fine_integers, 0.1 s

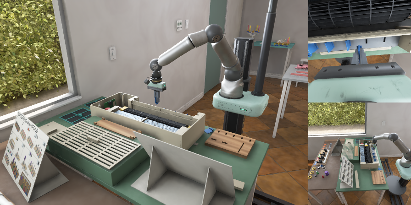R 458 -333 143, 0 1 -100, -1 -100 -1, 3. Base. Camera 1522 414 688, -74 -54 -40, -58 82 -2
45836,-33348,14257,-31333,83,49,272,0,0,0

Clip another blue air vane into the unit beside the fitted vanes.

46084,-35938,13557,-31376,92,-12,0,-2,-15,0
